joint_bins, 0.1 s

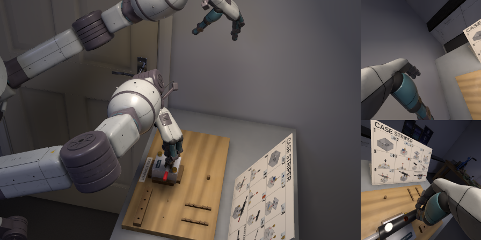R joints 152 22 -108 98 89 -109 139, 753 -66 164, 2 -2 -100, 33 -94 3, 4, tips 21 45 153, 34 69 155, 9 71 154. L joints 149 12 -66 37 52 -105 9, 939 195 478, -16 34 -93, -99 -4 15, 119, tips 21 14 152, 30 -130 154, 6 -130 154. Torso joints 293. Base. Camera 548 -1090 1157, 17 76 -63, 98 -17 6

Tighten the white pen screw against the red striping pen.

128 129 128 129 127 129 125 0 127 125 129 128 130 129 128 129 128 128 128 128 128 128 128 128 255 128 128 128 128 128 128 128 128 128 128 128 128 128
